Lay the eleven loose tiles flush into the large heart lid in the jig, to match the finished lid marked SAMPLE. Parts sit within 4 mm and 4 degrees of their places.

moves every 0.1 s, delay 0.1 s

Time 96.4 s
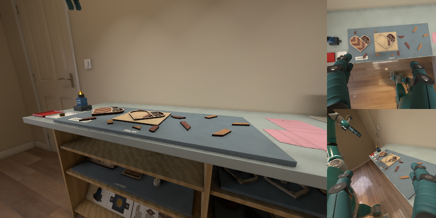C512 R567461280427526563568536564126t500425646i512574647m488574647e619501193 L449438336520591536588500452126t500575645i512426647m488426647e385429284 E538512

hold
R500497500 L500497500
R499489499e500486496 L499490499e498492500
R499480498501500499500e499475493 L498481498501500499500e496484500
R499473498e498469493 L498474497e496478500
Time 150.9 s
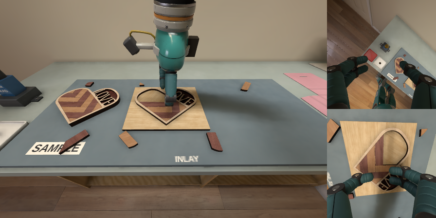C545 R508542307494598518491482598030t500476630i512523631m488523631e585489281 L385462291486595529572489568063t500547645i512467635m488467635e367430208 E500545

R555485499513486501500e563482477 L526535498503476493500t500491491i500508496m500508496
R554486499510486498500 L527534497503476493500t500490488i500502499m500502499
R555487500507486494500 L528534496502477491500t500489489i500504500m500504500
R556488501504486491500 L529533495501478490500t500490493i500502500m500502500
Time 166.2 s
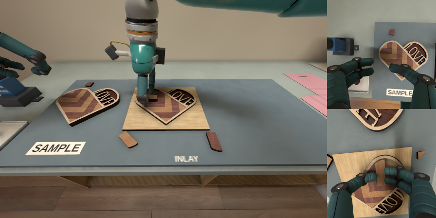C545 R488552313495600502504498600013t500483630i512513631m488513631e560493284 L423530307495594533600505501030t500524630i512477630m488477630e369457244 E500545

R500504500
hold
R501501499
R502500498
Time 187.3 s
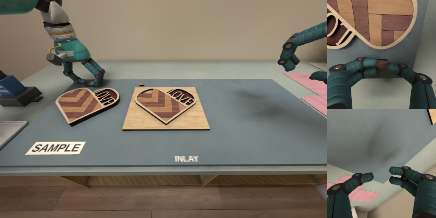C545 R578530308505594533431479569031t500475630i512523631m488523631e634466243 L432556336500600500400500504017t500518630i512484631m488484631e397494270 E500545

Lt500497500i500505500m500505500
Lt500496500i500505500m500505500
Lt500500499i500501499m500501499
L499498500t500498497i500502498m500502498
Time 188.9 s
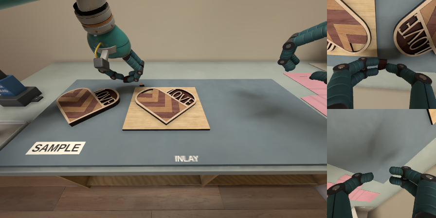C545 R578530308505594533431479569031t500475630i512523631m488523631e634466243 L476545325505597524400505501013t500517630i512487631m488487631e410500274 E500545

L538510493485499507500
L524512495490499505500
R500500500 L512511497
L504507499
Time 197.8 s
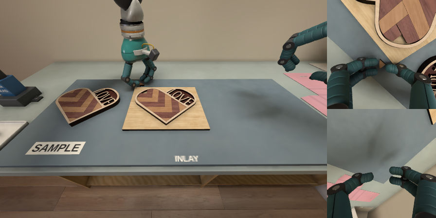C545 R578530308505594533431479569031t500475630i512523631m488523631e634466243 L480555335500600500435500424014t500516629i512485631m488485630e427471288 E500545

hold
hold
Lt500495500i500504500m500504500
L500501500499499500500i500505500m500505500
Lt500495500i500505500m500505500
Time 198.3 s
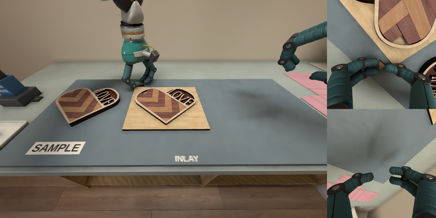C545 R578530308505594533431479569031t500475630i512523631m488523631e634466243 L480556335500600500436500423009t500513629i512487631m488487631e428471288 E500545

Lt500496500i500505500m500505500
Lt500500499i500501499m500501499
Lt500498498i500502498m500502498
Lt500498497
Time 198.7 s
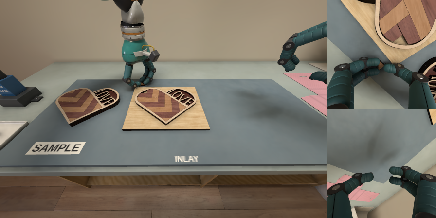C545 R578530308505594533431479569031t500475630i512523631m488523631e634466243 L480556335500600499436500423007t500513630i512488631m488488631e428471288 E500545

Lt500496498i500503499m500503499
Lm500503499
L499499500
L499497500
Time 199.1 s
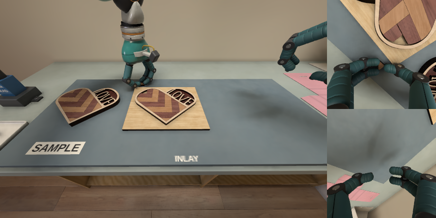C545 R578530308505594533431479569031t500475630i512523631m488523631e634466243 L480556335500600499436500423007t500513630i512488631m488488631e428471288 E500545

L500493500
L501486498501496500500
L502482496503491500500
L502483493507482499500
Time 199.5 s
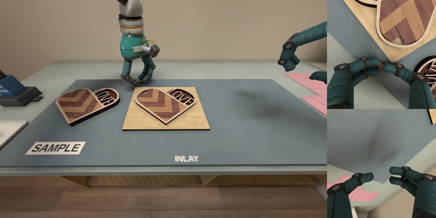C545 R578530308505594533431479569031t500475630i512523631m488523631e634466242 L480550334500600502441501419007t500513630i512488631m488488631e426467288 E500545

L503486489510473497500
L503489488510468494500
L503493487508464493500e487489497
L504496487504462493500
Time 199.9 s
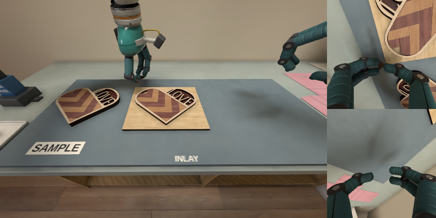C545 R578530308505594533431479569031t500475630i512523631m488523631e634466243 L481545329502599516484516403007t500513630i512488631m488488631e419462287 E500545

L505498487502460494500
L504501488499459496500
L504504489497461499500
L504507490496465501500
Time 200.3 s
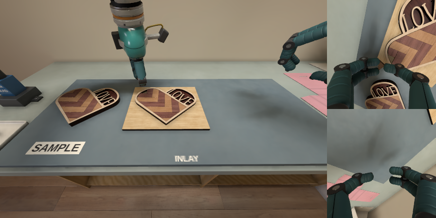C545 R578530308505594533431479569031t500475630i512523631m488523631e634466243 L483545324497599515543515411007t500513630i512488631m488488631e421462287 E500545

L504510492497471503500
L503512495499480502500
L501513497500489501500
L500508498500495501500
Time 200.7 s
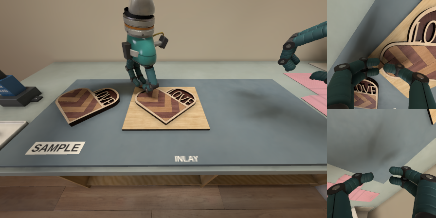C545 R578530308505594533431479569031t500475630i512523631m488523631e634466243 L484550321490599510569514429007t500513630i512488631m488488631e426466288 E500545

L500503499
hold
hold
L502501499500500499500
L504502499499500498500
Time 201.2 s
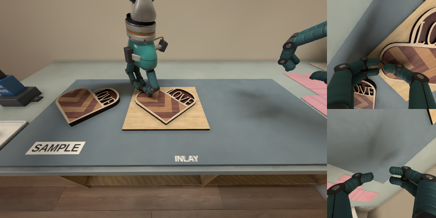C545 R578530308505594533431479569031t500475630i512523631m488523631e634466243 L484551321489599509570514430007t500513630i512488631m488488631e426466288 E500545

L503503499
L501503500
L500502500
L501500499
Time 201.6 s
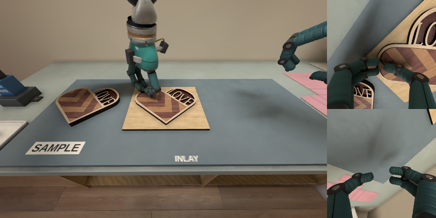C545 R578530308505594533431479569031t500475630i512523631m488523631e634466243 L485552321491599509570513430007t500513630i512488631m488488631e427467288 E500545

L502500498
L503500498500500499500
L501501499496500495500
L499501500493500492500
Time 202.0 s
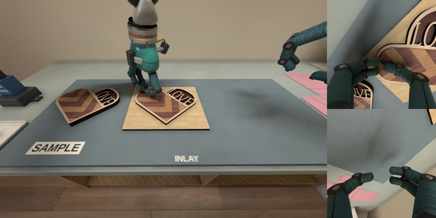C545 R578530308505594533431479569031t500475630i512523631m488523631e634466243 L486552320492599508570511429007t500513630i512488631m488488631e425468288 E500545

L499501501494501493500
L499500501497500497500
L499500501499500499500
hold
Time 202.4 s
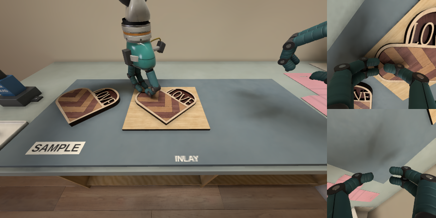C545 R578530308505594533431479569031t500475630i512523631m488523631e634466242 L486553320500600501570500429007t500513630i512488631m488488631e423469287 E500545

Lt500497498i500504497m500504498
hold
Lt500498499i500503498m500503499
Lt500499500i500501500m500501500
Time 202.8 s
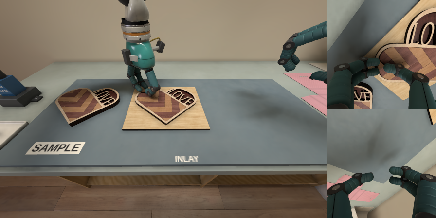C545 R578530308505594533431479569031t500475630i512523631m488523631e634466243 L486553320501600501570500429007t500513630i512489631m488489631e423470287 E500545

Lt500501500i500499501m500499500
Lt500502500i500497501m500497500
Lt500504500i500495500m500495500
Lt500510500i500490500m500490500
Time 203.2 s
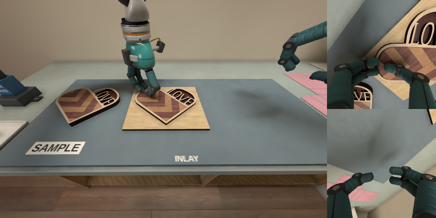C545 R578530308505594533431479569031t500475630i512523631m488523631e634466243 L486553320501600501570500429010t500514630i512487631m488487631e423470287 E500545

Lt500511501i500489500m500489500
Li500492500
Lt500504500
Lt500501499
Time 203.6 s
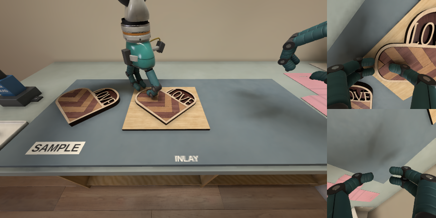C545 R578530308505594533431479569031t500475630i512523631m488523631e634466243 L486553320501600501570500429031t500525631i512477631m488477631e423470287 E500545

hold
Li500500499
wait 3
L498491499
L494481498502500500500
L486473495508500498500
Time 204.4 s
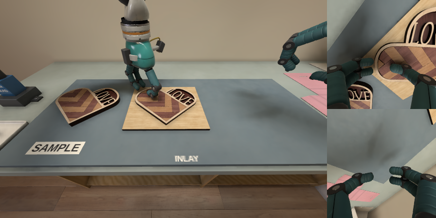C545 R578530308505594533431479569031t500475630i512523631m488523631e634466243 L485550320501600501570500429032t500525630i512477630m488476631e421467287 E500545

L476469490514500496500
L467468486516500495500e450471479
L461469484515500496500
L457473484510500499500
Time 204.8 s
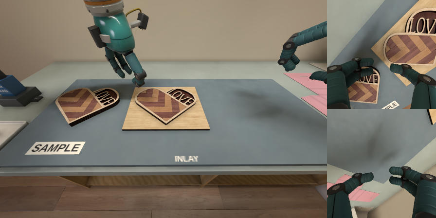C545 R578530308505594534431479569031t500475630i512523631m488523631e634465242 L473536316506597522571512430032t500525630i512476630m488476631e400455278 E500545

L457476485504500502500
L460481487502499503500
L465486488502499502500
L474492491502500501500
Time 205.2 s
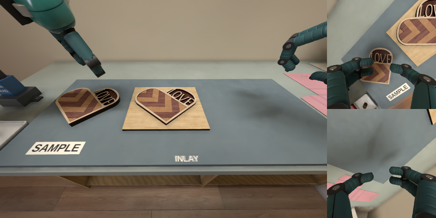C545 R578530308505594533431479569031t500475630i512523631m488523631e634466242 L455527310503595531571519432032t500525630i512476630m488476631e385449265 E500545

L483497494502500501500
L492500497
hold
L500500500500500500500
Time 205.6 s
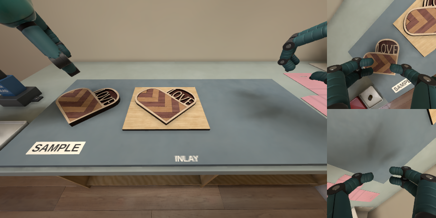C545 R579530308505594533431479569031t500475630i512523631m488523631e634466243 L448525308503594533571522433032t500525630i512476630m488476631e381448261 E500545

hold
hold
hold
hold
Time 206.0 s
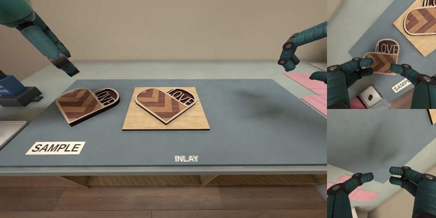C545 R578530308505594533431479569031t500475630i512523631m488523631e634466243 L448525308503594533571522433032t500525630i512476630m488476631e381448261 E500545

hold
hold
hold
hold
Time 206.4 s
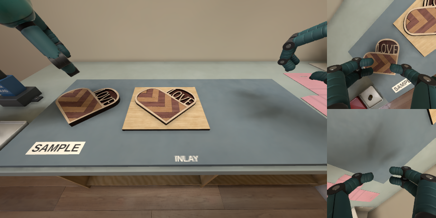C545 R578530308505594533431479569031t500475630i512523631m488523631e634466242 L448525308503594533571522433032t500525630i512476630m488476631e381448261 E500545

done
